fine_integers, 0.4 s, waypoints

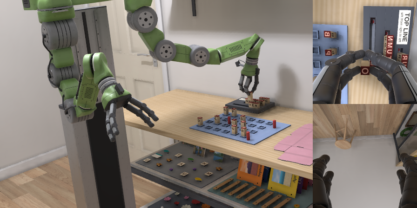R 566 -238 1083, 71 0 -71, 0 100 0, 126, tips 18 -74 147, 18 74 147, -18 74 147, -18 -74 147. L 212 712 915, -22 -2 -97, -5 100 0, 0, tips 18 7 146, 18 -7 146, -18 -14 147, -18 16 146. Base. Camera 1615 -940 1518, -76 58 -28, 63 77 -10
56647,-23834,108277,-21,23580,-28,12610,1842,-7385,14667,1842,7366,14673,-1842,7365,14673,-1842,-7366,14673,21161,71248,91516,791,-29149,146,0,1842,659,14582,1842,-665,14577,-1842,-1421,14669,-1842,1606,14640,0,0,0

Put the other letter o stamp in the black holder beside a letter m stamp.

56635,-23804,108289,-9,23582,-14,12610,1842,-7381,14668,1842,7362,14675,-1842,7362,14674,-1842,-7362,14674,17207,73302,90113,912,-29147,165,0,1842,450,14476,1842,-352,14413,-1842,-856,14462,-1842,1058,14437,-13,-3,2
